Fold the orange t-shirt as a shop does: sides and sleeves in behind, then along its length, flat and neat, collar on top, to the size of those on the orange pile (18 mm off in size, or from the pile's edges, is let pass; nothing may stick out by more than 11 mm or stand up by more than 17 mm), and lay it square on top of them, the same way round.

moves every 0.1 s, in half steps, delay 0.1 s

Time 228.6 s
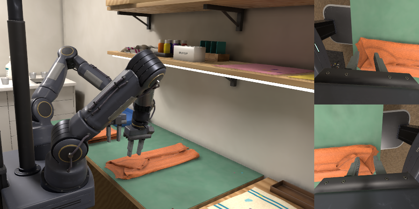C514 R482627529484599506421491440036e494527459 L455627566501599483581509558039e391534605

R526498519 L526498519 B482500500
R524498518 L526500519 B483500500
R526500519 L526500519 B483500500
R527500522 L526500519 B483500500
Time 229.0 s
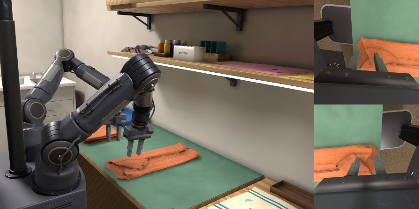C514 R482627529485599506421491440036e491529458 L455627565501599483581509558039e389536603

R526498519e515518511 L526498519 B483500500
R526498519e515518511 L526498519 B483500500
R526498519e514516512 L526498519 B483500500
R524498518501500498500 L524498518 B483500500
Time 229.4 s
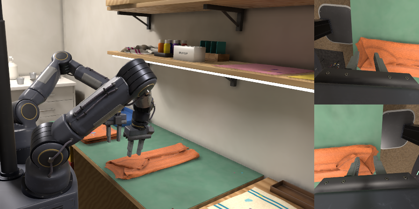C514 R482627529485599506421491440036e487533456 L455627565501599483581509558039e386540599

R524500518 L524500518 B484500500
R522498517 L522498517 B485500500
R522500517 L522498517 B485500499
R523500515 L522500517 B485500499
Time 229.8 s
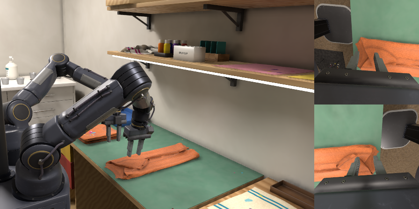C514 R482627529485599506420491440036e485535455 L455627565501599483581509558039e384542596

R520498513 L520498513 B486500500
R519498515 L520498513 B487500500
R519498515 L520500513 B487500500
R516498512 L518500513 B488500500
